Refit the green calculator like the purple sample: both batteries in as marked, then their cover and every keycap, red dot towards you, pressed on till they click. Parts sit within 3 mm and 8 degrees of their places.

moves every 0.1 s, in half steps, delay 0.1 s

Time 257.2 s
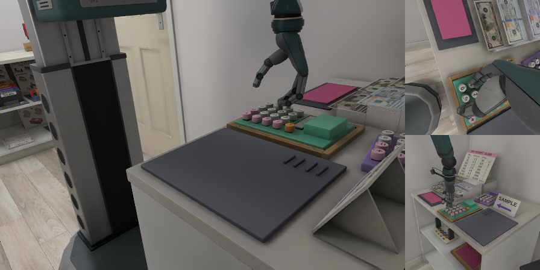C524 R536548421443580518576559475054t515512625i521581625m504582625e497416434

R499502502501522503500i500503500
hold
R500502500500502500500i500503500m500501501
hold
Ri500504500
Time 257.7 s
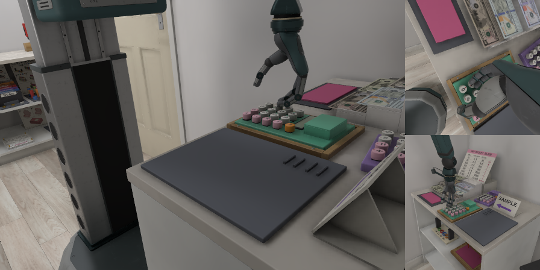C524 R536548422445580524573560468054t515512625i521581625m504582625e496416433

hold
Ri500504500
R498502499500504500500i500505500
R499502502500512500500
R499502502500518500500
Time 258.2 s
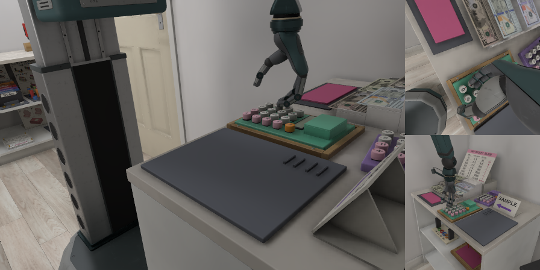C524 R537548422446580526572559465055t515512625i521581625m504582626e496416433

Rm499501500
hold
hold
R497512501i500505500
R495520502m500502500
hold
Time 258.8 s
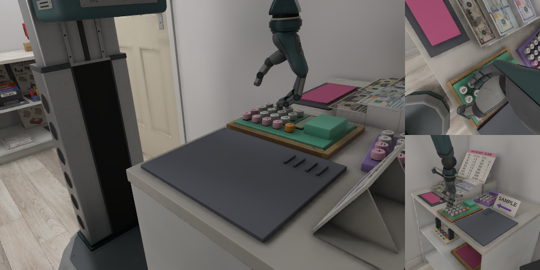C524 R537548422448581528571559461054t515512625i521581625m503581625e496416433

hold
R495496502i500508501m501505501
R497480501502496505500i500509501m501506501
R498482499500472504500
R496490498501444503500i500499500m500499500
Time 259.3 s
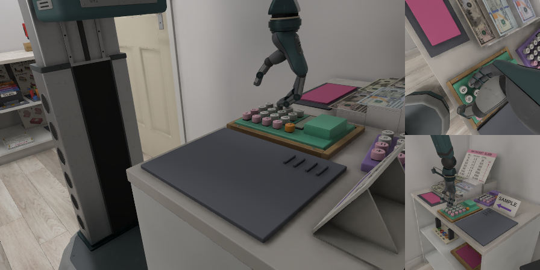C524 R537547422447580527572560463059t515512625i521587626m504584626e496414434

R492498498500418500500i500496500
R493500497500404500500i500495500
R493500497500398500500
R495500496499396502500m500499500
R497500497500396500500
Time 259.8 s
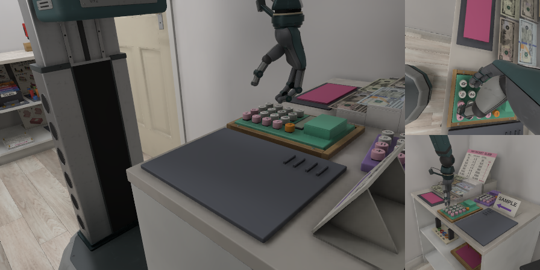C524 R535546419443580481576560524056t515512625i521583626m504583626e497414436

R497498497500396500500
R499498497500398500500
R501500498500398500500
R502502501499396502500
R504500502499396502500
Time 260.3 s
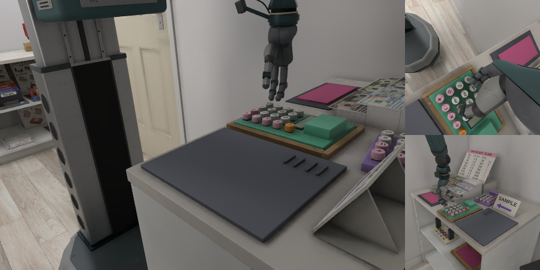C524 R536546417481580443526560575056t515512625i521583626m504583626e497412439

R504500502500396500500
R505500504500396500500
R504500506500396500500
R505500509500398500500
R502500510500410500500
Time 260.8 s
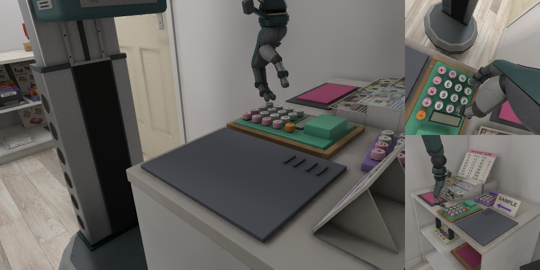C524 R539546418530580448461560569056t515512625i521583626m504583626e496410441

R501500507500426500500
R500504504500456500500
R501508503
R499512502500498500500
R500510500
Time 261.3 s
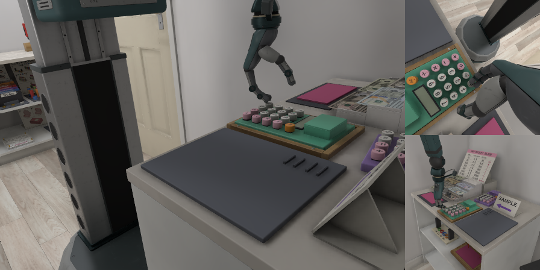C524 R540547421552580470431560540056t515512625i521583626m504583626e495410441

R498506499
R498504499500504500500
R499504497500528500500
R497504497500556500500m500501500
R494502495500580500500
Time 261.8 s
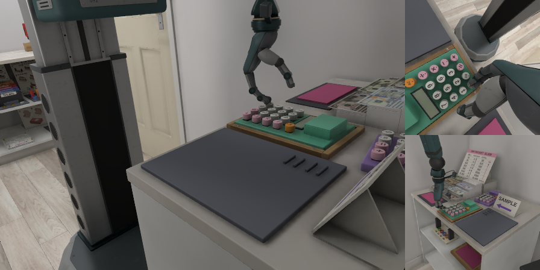C524 R540548421548580464436560548054t515512625i521580626m504582625e496411441

R493502497500594500500i501503500
R493502497500602500500i501504499
R490502498500604500500
R489502499500604500500
R490502502500602500500i500504500m500502500
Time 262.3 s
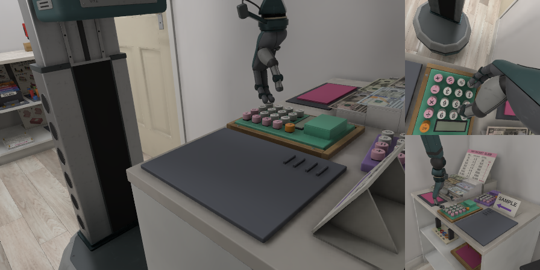C524 R536548419510580441486560579055t515512625i522581625m504582625e497412441

R492502503500602500500
R491502505500604500500
R493502506500604500500
R495502506500602500500
R497502507500602500500i500503501
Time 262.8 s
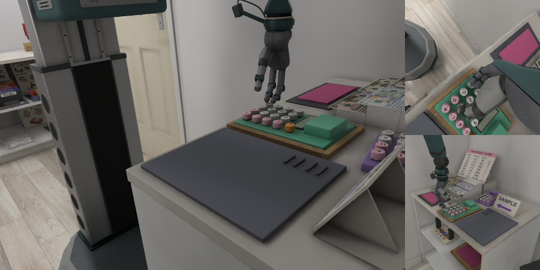C524 R532548421456580459559560554056t515512625i521582625m504583625e497414438

R496504509500604500500
R498504508500604500500i499503501
R500502509500602500500
R501502507500604500500m500500501
R501504507500604500500i500505500
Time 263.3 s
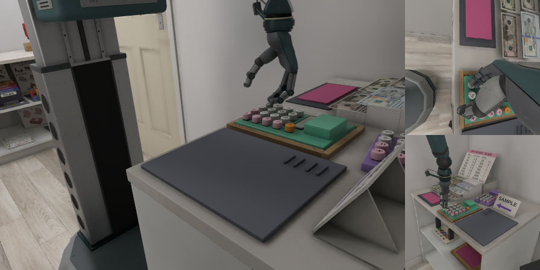C524 R532548425441580510579560487055t515512625i521581626m504583625e496413436

R504504506500604500500
R506504505500600500500
R505504504502590501500m499501500
R503502503502574501500
R502502501502546501500i501506500
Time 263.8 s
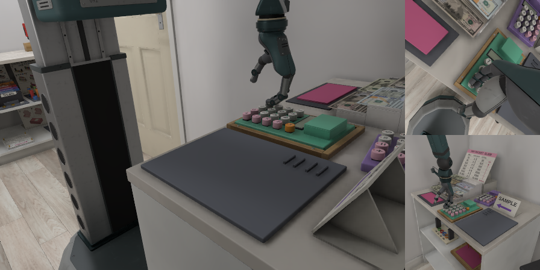C524 R534548428469580551543560432055t515512625i521581626m504582626e495412435

hold
R500504500
hold
Rm501501500
R500504500500504500500
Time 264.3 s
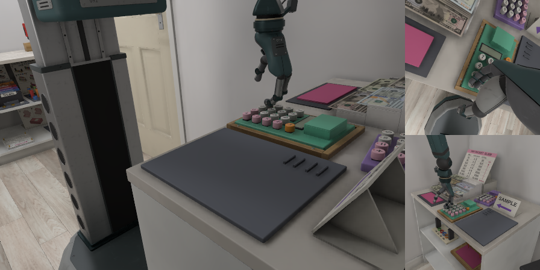C524 R535548429476580555533560427055t515512625i521582626m503582625e495412435

R502504501500520500500i500506499
R502502501502534501500
R502502501501528503500
hold
R500504500500504500500
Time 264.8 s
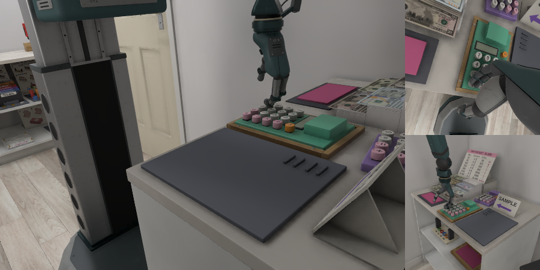C524 R536548429485580558520560423056t515512625i521583625m504583625e494411435

hold
Ri500505501
hold
R496512498
R494520499i500505500
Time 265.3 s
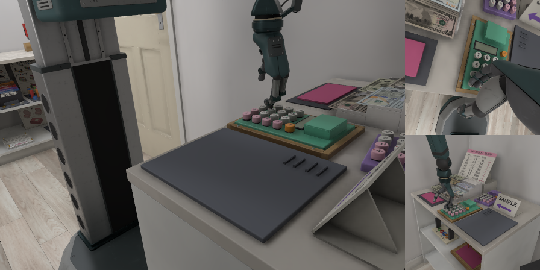C524 R536548429486580558520560422055t515512625i521582625m504582625e495411435

R493520501
R494512504
R498496505i499510501m499505501
R499480502
R491480491501504503500i499509500
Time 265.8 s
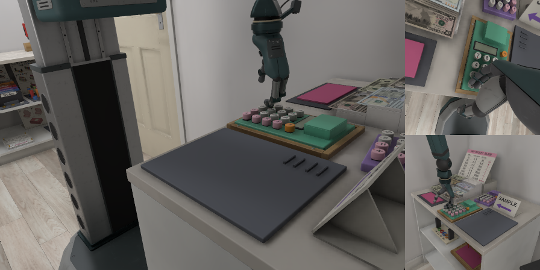C524 R536548429486580558520560422056t515512625i521583626m504583625e494411435

R481490480501506503500i500501500m500499500
R476498476500508500500i501495500
R480500477500508500500i501494500
R486504487
R494510495
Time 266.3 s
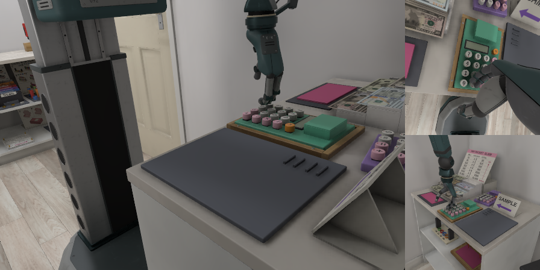C524 R531546424489580559515560421056t515512625i521584626m504583626e491409432

R498512499i500499500
R500512500
hold
R497504501500496500500
R495502502500468500500
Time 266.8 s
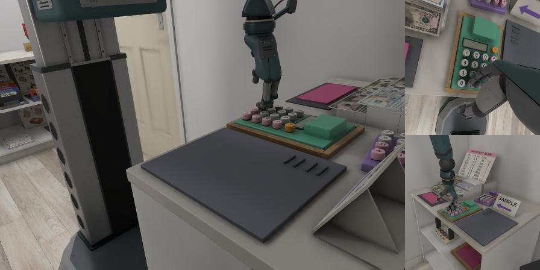C524 R531548424489580559515560422055t515512625i521581626m504582625e492410432

R493502501500440500500
R494502499500424500500i500502500
R494502499499426502500
R496502500499452502500
R497502501500480500500m501501500
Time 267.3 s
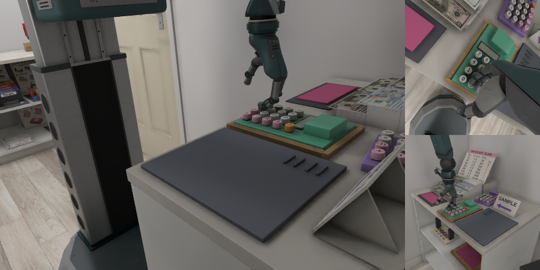C524 R528548423461580545553560440055t515512625i521581625m504582625e493411432

Ri499503500
hold
R497504501501500503500
R495512502m500501500
R494518504i500504500
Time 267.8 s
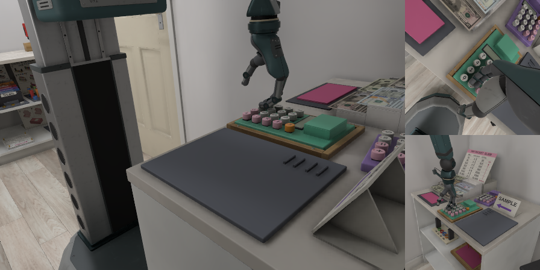C524 R528548423459580543556560442055t515512625i521581625m505582625e493411432

R493518506
R493512506m499504501
R494496504i501507500
R497480503501504503500i501508500m499505501
R500480500501528503500m500504501
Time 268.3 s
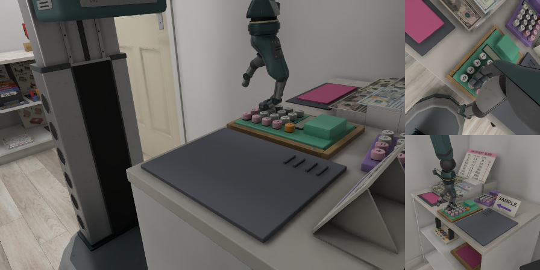C524 R528549423459581543556559442055t515512625i521581625m504582625e493411432

R503488499501556503500i500500501m500499500
R502498495502580501500i500497501
R503500493500594500500i500496501
R502500492500600500500i500497500
R500500491500602500500
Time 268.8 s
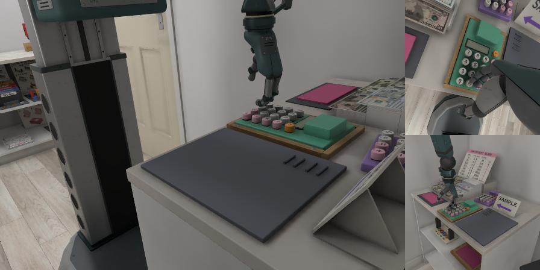C524 R530546423486580558519560422057t515512625i521584626m504583625e491408431

R501500489500602500500
R501500489500602500500
R500500487500602500500
R498500486500602500500
R497500483500602500500
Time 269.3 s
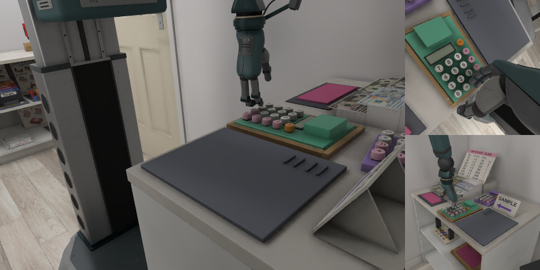C524 R532546420538580547450560438056t515512625i521582626m504583625e490407432

R494500484500600500500
R493500486500590500500
R494502489500574500500
R497506492500544500500
R497510497
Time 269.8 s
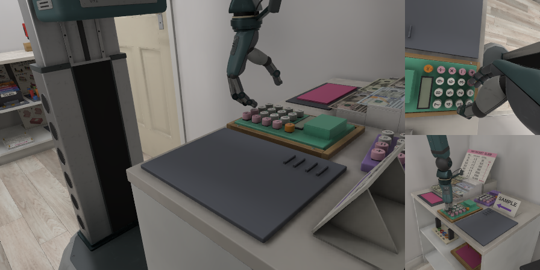C524 R531546414561580501420561498056t515512625i521582626m504583625e490407433

R498510499
R500510500
R500506500
R499504502500494500500
R501504503500470500500
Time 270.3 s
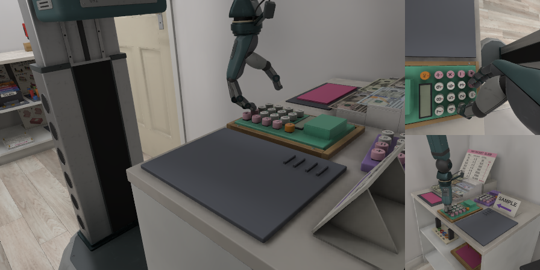C524 R531548414560580500420560500055t515512625i521581626m504582625e491408432

R500502504500442500500
R499502506500416500500
R498502510500400500500i500502500
R498502510500394500500i500503500
R496502509500392500500m501501500
